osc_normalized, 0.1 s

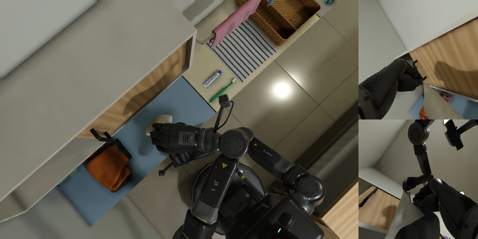R 529 55 306, 71 -9 70, -70 -7 71, 0, tips 12 44 124, 22 49 125, 2 49 126, -13 47 122, -28 49 109. L 584 40 510, 51 31 -80, -52 -63 -57, 0, tips 14 -48 123, 21 -53 127, 3 -46 125, -13 -47 121, -27 -49 109. Base. Camera 501 34 1179, 9 -8 -99, -67 -74 0

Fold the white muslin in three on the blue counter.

[-0.012, -0.018, 0.002, 0.049, 0.041, 0.051, 1.00, 0.000, 0.000, 0.000, 0.000, 0.000, 0.000, 0.000, 0.000, 0.000, 0.000, 0.000, 0.000, 0.000, 0.000, 0.000, -0.006, 0.003, -0.012, 0.001, 0.000, -0.042, 0.99, 0.000, 0.000, 0.000, 0.000, 0.000, 0.000, 0.000, 0.000, 0.000, 0.000, 0.000, 0.000, 0.000, 0.000, 0.000, 0.000, 0.000, 0.000]
